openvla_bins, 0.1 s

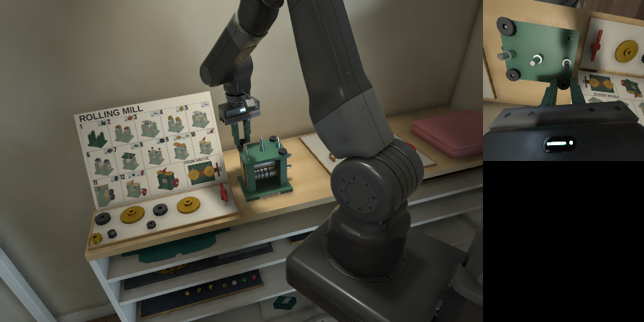R 2 -64 944, 8 83 55, -89 31 -34, 24. Camera 629, -9 -83 -55

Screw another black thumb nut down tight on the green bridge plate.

129 130 129 128 128 128 1
